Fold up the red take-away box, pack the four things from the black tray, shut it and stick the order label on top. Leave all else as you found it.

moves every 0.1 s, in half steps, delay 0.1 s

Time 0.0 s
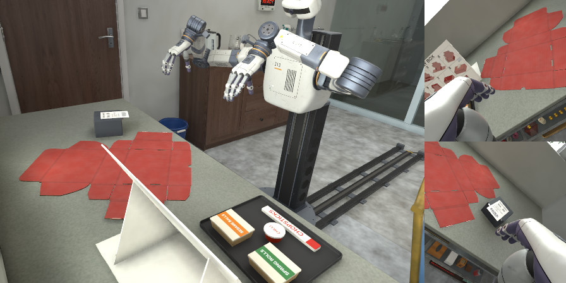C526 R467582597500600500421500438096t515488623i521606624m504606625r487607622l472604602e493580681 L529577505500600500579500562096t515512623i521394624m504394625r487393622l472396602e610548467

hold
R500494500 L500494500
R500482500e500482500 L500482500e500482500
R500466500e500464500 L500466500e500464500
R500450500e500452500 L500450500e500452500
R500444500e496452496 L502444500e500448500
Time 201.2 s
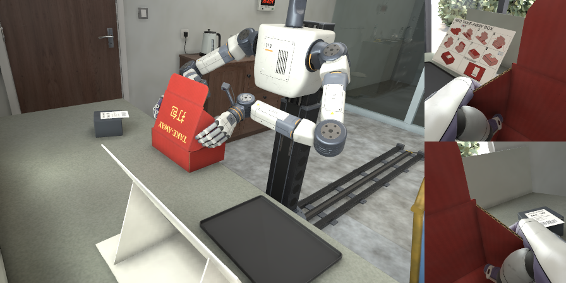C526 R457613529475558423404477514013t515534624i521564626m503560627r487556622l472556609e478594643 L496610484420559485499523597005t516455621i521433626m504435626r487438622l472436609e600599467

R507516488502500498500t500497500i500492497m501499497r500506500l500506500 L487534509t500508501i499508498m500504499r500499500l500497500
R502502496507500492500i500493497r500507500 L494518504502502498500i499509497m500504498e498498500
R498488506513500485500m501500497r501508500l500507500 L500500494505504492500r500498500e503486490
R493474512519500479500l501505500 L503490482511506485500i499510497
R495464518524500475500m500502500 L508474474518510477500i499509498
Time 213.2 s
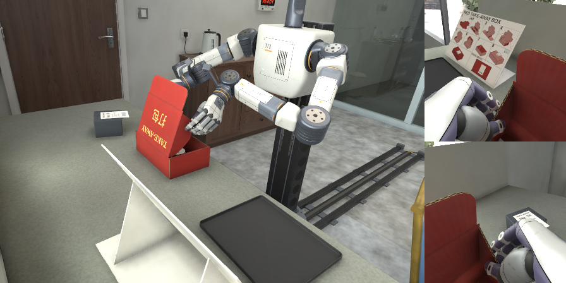C526 R454599522467569436408491537003t515538624i522561627m504552625r488548621l472549609e471587620 L488600480430570484486509599003t515462625i522439628m504448624r488449621l473451609e583587466

R528544506493492508500 L513548523493508510500
R524546506493490508500e510514527 L511548517493510508500t498491497
R520548505493488508500t498508497m500499500 L511550513493512508500
R514548505495486510500 L509548511493514508500e534512494
R511546509495486510500t500508498m500498499 L511546509491516507500e537508492
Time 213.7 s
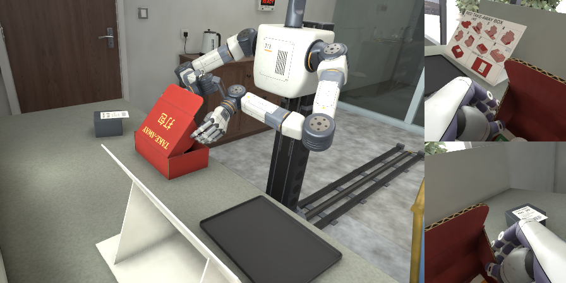C526 R459608526464562430407485534004t514537624i522562628m504551625r488548621l472549609e474592627 L492609483424562481488514598004t514462625i523438628m504449624r488449621l473451609e589593467

R510534507497488508500 L508534507e528504494
L502522506498510502500e516502497
Lt500491497i498518494
hold
L496504504
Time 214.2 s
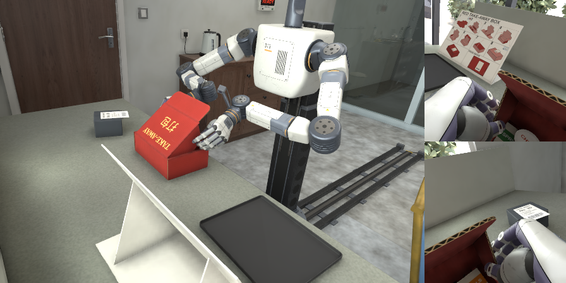C526 R460613527464559428407481531004t515536625i522561628m504550624r488548621l472549609e476593632 L494614483420558483492518598004t514463625i523439628m504449624r488449621l473451609e595595466

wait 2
Rt501510497i498483495 Lt501491497
R502504496t500509497i498484495 L498504502t500496499i499508498
R500504500t501508498 L500504500t500501500i500499500
R498504502i499485495 L500504498t499502500i500497500m500497500r500497500l500497500
R496502502t500507498 L502504496500502498500t500504500i500496499m500495500r500495500l499495500
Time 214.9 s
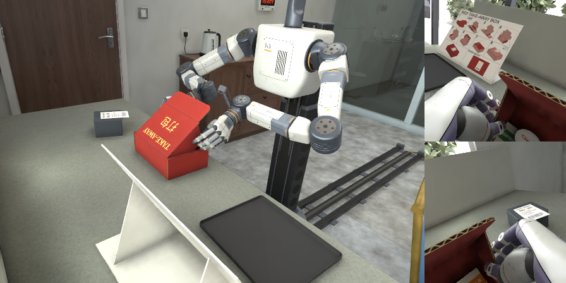C526 R459613528464559428407481530003t515536625i521560627m504550624r488548621l472549609e476593633 L494614483420558484493518598006t515464625i523438628m504449624r488449621l473451609e595594465

R496502502 L503502492t500511500i500487499m500487501r500489500l499487500
R498502502 L508498495t500521499i500482497m500482501r500478501l499476501
L526484504t500530500i500469495m500470502r500473502l501467501
L548468507t500535499i498469497m500466502r500466502l498464496
L561458484t500529498i498476498m500466500r500468500l501475494e550474471
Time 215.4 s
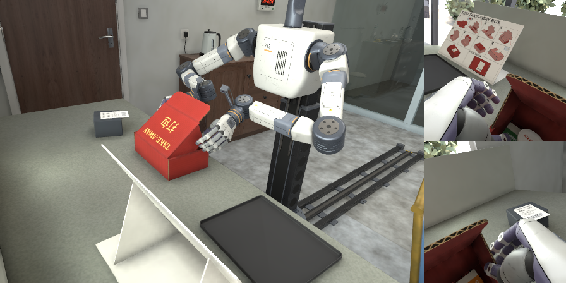C526 R459613528465559427406481530002t516536625i522557627m504549624r488548621l472549609e475592634 L498612483421559484494518598057t515489625i523412625m504422626r488423623l471419611e598594464

R500502500 L559458452498502498500i499489500m500478499l501485494e569456460
L542454439492510493500r500487498e571442456
L521450447487520487500l500492496e560438464
L504446464483526483500e542438471
L495448478481526483500e528444476
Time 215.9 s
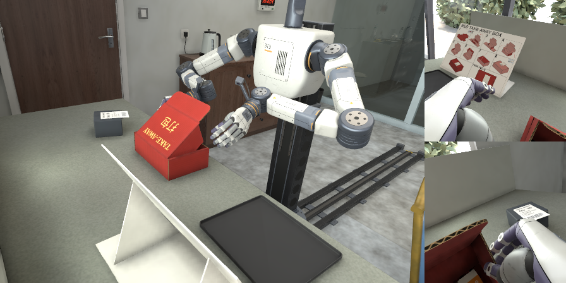C526 R459613528465560428406481529002t516536625i522557627m504549624r488548621l472549609e475592635 L508601473423563487503523597096t515512623i521394624m504394625r488393622l472397603e612584456

L491452485479526483500
L491454487479528481500
L491454489479528481500
L491456489481528481500
L491456491481526483500
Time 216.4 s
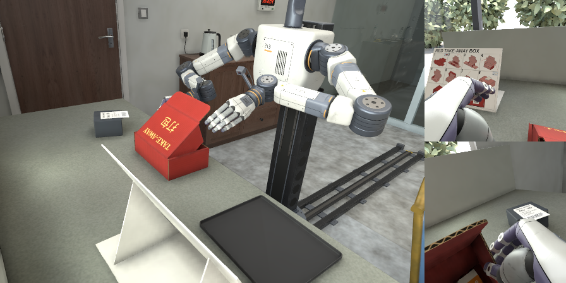C526 R459613528465560428406481529002t516536625i522557627m504549624r488548621l472549609e475592634 L507590470432573493529537588096t515512623i521394624m504394625r488393622l472396602e617571452

L491456491481526483500
L490458493481526483500
L490460493481528481500e509454493
L490460497479528483500e504456494
L488462503479528483500e500460494
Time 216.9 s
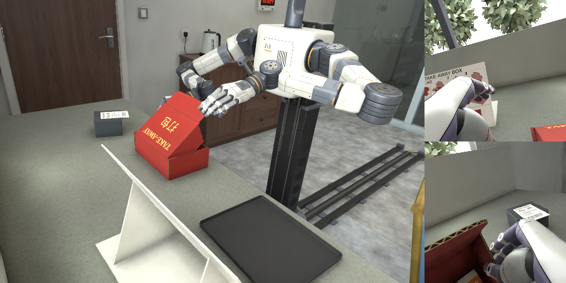C526 R459613528465560428406481529002t516536625i522557627m504549624r488548621l472549609e475592634 L505580468442581495554543572096t515512623i521394624m504394625r488393622l472396602e620561449

L481466511479528485500e486468497
L473470522479528485500e474472496
L459480543481528489500e448480501
L444488564480528495500e432488502
L435496580480526499500e415496507
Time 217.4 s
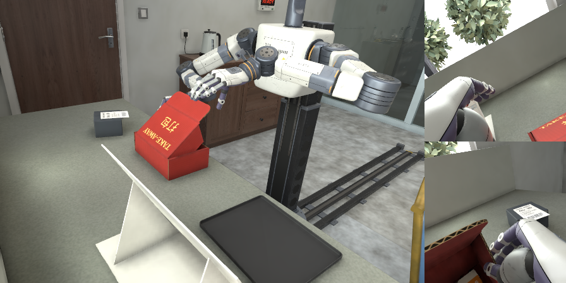C526 R459613528465560428406481530002t516536625i522557627m504549624r488548621l472549609e476592634 L498573474451587493574546549096t515512623i521394624m504394625r488393622l472396602e615553449

L430500586482524501500e409500512
L430500588482524501500e407502518
L432502586482524501500e412500520
L441506582486522501500e416500527
L449512575488518501500e426504527
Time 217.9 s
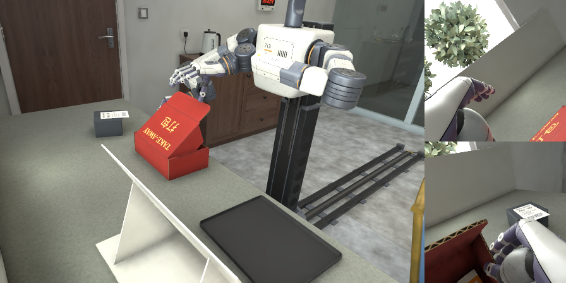C526 R459613528465560428406481530002t516536625i522557627m504549624r488548621l472549609e475592634 L482573494449585489582552525096t515512623i521394624m504394625r488393622l472396602e593553452

L462518558e444510522
L475522540
L489518521
hold
L500500500500502500500
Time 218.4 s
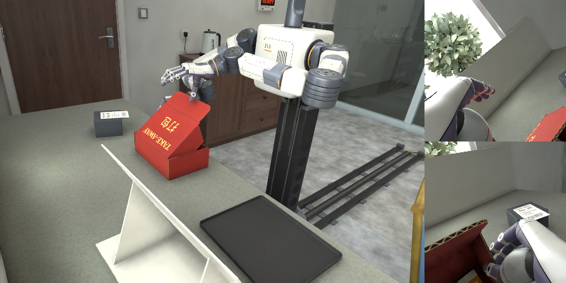C526 R459613528465560428406481530002t516536625i522557627m504549624r488548621l472549609e475592634 L475577505448585489583553518096t515512623i521394624m504394625r488393622l472396602e581555457

hold
hold
L500500500
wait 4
Rt500504499i499493498
R498500502t500501500i500499500
Rt500498500i500502500m500502500r500502500l500502500
R498502504t500496500i500504500m500504500r500504500l500504500
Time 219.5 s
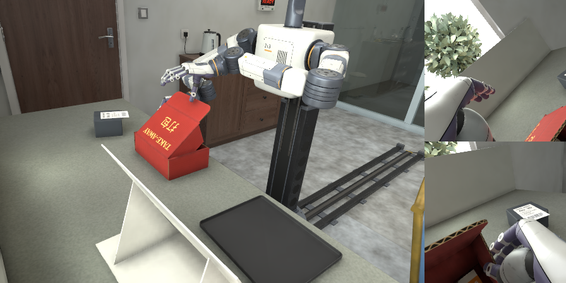C526 R459613528465560428406481529003t517535625i522557627m504549624r488548621l472549609e475592635 L475577505448585490583553517096t515512623i521394624m504394625r488393622l472396602e581555456

R496502504t499493499i500509499m500511500r500513501l499508500
R500498506t498480499i500519499m500517501r500523501l499521501
R519482519t498466497i499525498m500528501r500533501l500528502
R532468536t499478499i499521499m500522501r500526500l501528501 Lt501500500
R504460556502496500500t500491499i499511499m500517500l499519499e494464558
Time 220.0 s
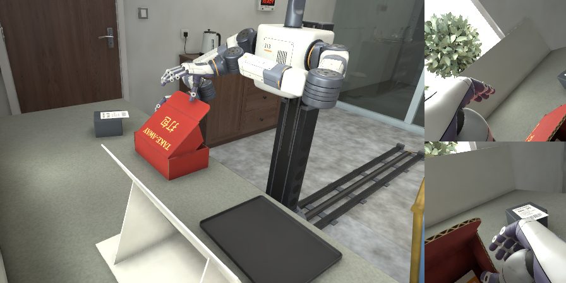C526 R459612530466560427406482529040t515516625i522575626m504567625r488571622l471569610e475592636 L475577505448585490583553517096t515512623i521394624m504394625r488393622l472396602e581555456

R464464568504492500500m500509500l501509498e492438586
R446476555512482499500l501504499e492426590
R456488533518472499500m500503500e495430574 Lt500501500
R471496514522466497500
R478500507524466498500
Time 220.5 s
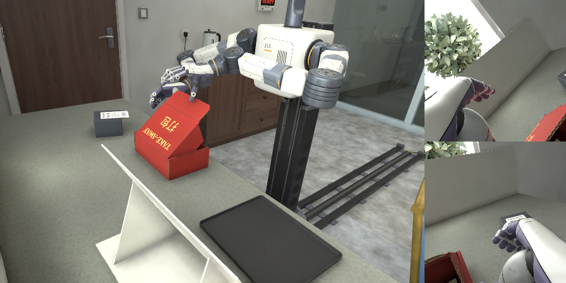C526 R455606542474565429404480517064t515507624i521586625m504586625r487586622l472589609e474579653 L475577505448585489583553517096t515512623i521394624m504394625r488393622l472396602e581555456

R480502503524466498500
R480502501524466500500 L500502500
R480502501524464500500 L504508502
R478500501524466498500 L508514505t500502499
R478500501524466498500 L510518507500498500500
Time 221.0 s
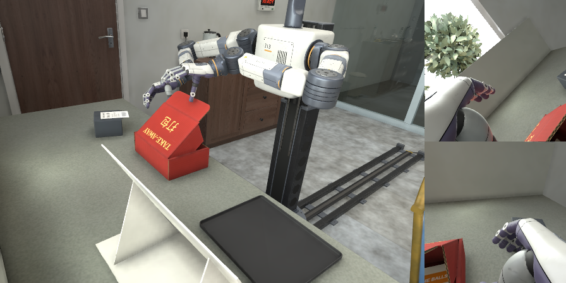C526 R450606544494579439403481485064t515507624i521586625m504586625r487586622l472589609e474569660 L475577505448585490583553517096t515512623i521394624m504394625r488393622l472396602e581555456

R476500500522466499500 L510520505t500502499
R478500499522464499500 L510520507
R476498496522464499500 L510520505
R476498492522464499500 L510518507
R477500488522464501500 L510518505
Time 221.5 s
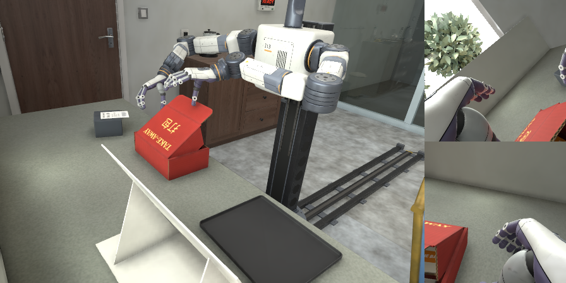C526 R445607544511589456412488455064t515507624i521586625m504586625r487586622l472589609e472562660 L477582507448585489583553518096t515512623i521394624m504394625r488393622l472396602e581558457

R477500484520462503500 L508520505
R477502478518462507500e481484459 L508520505t500502499
R478502474513462509500 L508520507t500502499
R478504469511462511500 L508520507
R478504463507460512500 L508520507
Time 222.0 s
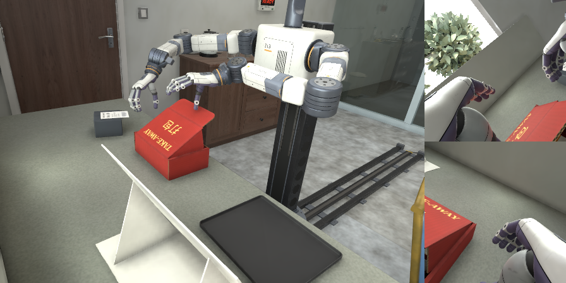C526 R440607541518595475430494428064t515507624i521586625m504586625r488586622l472589609e468558651 L479586508448585489583553518096t515512623i521394624m504394625r488393622l472396602e582562457

R479506459503460516500 L508520505e502504500
R479504455501460516500 L508520505e502504500
R479506453501462516500 L508518505t500504499
R479504451499462516500 L508520505t499505498
R479506449499462518500 L506522504t499506497
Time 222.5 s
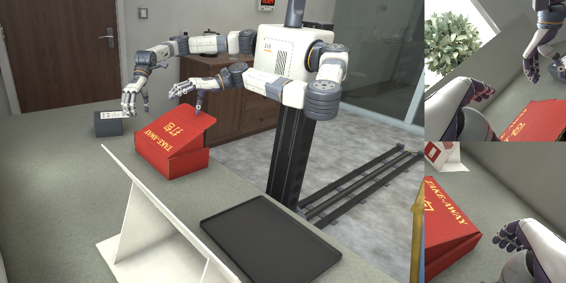C526 R435608531514598484458491410064t515507624i521586625m504586625r488586622l472589609e464560638 L481591510448585489583553518096t515512623i521394624m504394625r488393622l472396602e583564457

R479504449499460518500 L506522504
R481506447499460518500 L506520504t500503499
R486506445499460516500 L506520504t501501499
R492510441497460516500 L506520502t501500500
R502512436495460516500 L504522502
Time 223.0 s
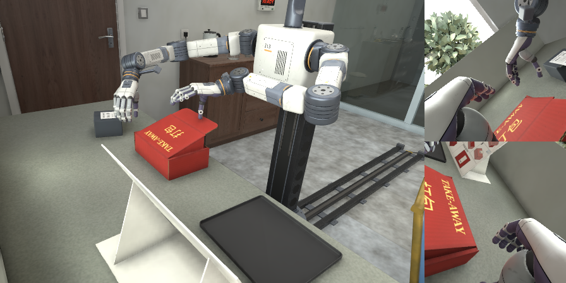C526 R430610518506599486491486401064t515507624i521586625m504586625r488586622l472589609e463564622 L482596511448585489583553518096t514516621i521394624m504394625r488393622l472396602e584567457

R515516431495460516500 L504522502
R531520422493460514500 L504522504
R543524417491462511500e522512411 L504520502
R554526413491462511500 L504522502
R556528413491462511500 L504522502
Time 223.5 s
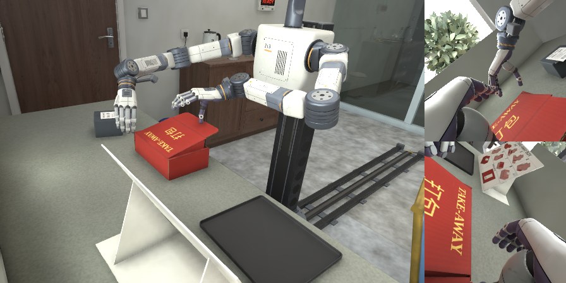C526 R434614501500598482526482405064t515507624i521586625m504586625r488586622l472589609e467568601 L483601511448585489583553517096t515516621i521394624m504394625r488393622l472396602e584571458

R553534421491464509500 L502522504
R544542435493470508500 L502522502e500510504
R534544464496482506500 L502522504e500508502
R523542491 L504520502
R510528507
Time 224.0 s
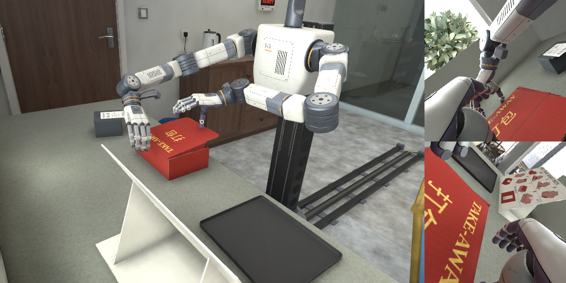C526 R446622483499597476551480416064t515507624i521586625m504586625r488586622l472589609e477571580 L484606512448585489583553518096t515516621i521394624m504394625r488393622l472396602e585573459

hold
L500500500
R500500500
hold
L498510500
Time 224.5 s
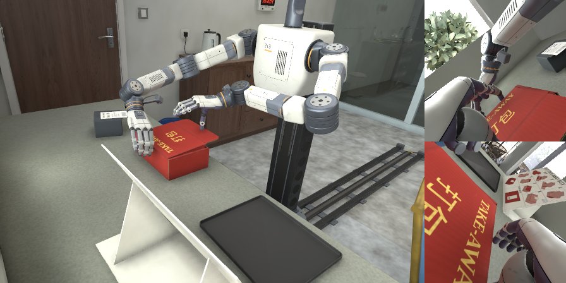C526 R447626484498597475551480417064t515507624i521586625m504586625r488586622l472589609e476574582 L484607512448585489583553518096t515516621i521394624m504394625r488393622l472396602e585574459

L498528500
L496544496
L492550493
L487548489t499499500e504520506
L483548485e499516508
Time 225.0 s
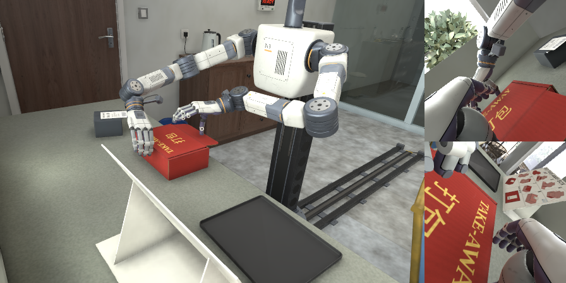C526 R447626484498597475551480417064t515507624i521586625m504586625r488586622l472589609e476574582 L484614512448585489583553518096t516517620i521394624m504394625r488393622l472396602e586578460

L483542485
hold
L500520498t498498501
L514524507
L523532516
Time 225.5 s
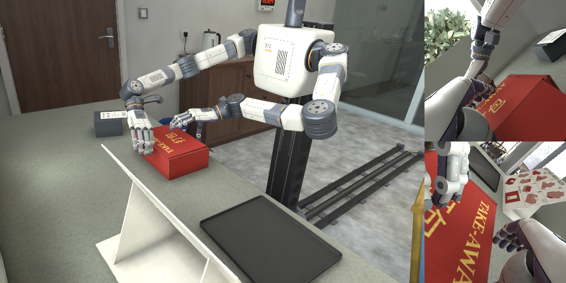C526 R447626484498597475551480417064t515507624i521586625m504586625r488586622l472589609e476574582 L482620510449585490584552518096t515517620i521394624m504394625r488393622l472396602e586580461

L529530520t498498500
L525520518500500500500
L515500513501500492500t499499500
L505488508501500490500
Rt500500501
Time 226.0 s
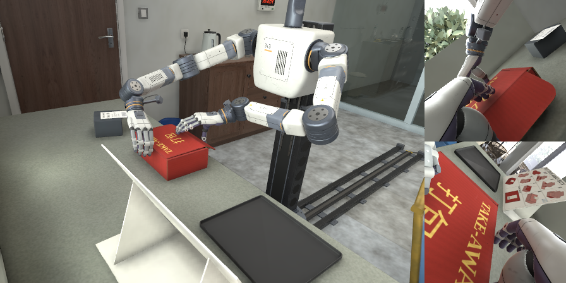C526 R447626484498597475551480417064t515507624i521586625m504586625r488586622l472589609e476574582 L487624514451586490585550518096t514517619i521394624m504394625r488393622l472396602e588584462

hold
hold
Lt501499501
Rt501501500 L496498500
L486486493502502496500e488476493
L477472484503502490500
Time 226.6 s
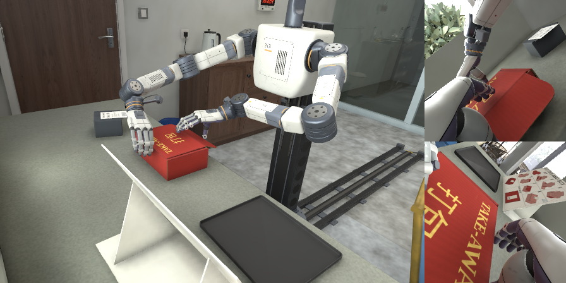C526 R447626484498597475551480417064t515507625i521586625m504586625r488586622l472589609e476574582 L488623515453588490586548518096t514517620i521394624m504394625r488393622l472396602e586583462

L471462478503502490500t501498501
L471460478501500492500
Rt504501500 L471458478t499493503
R504500498500500500500t505501500 L469460476
Rt506501500 L464468472500500502500t497491504
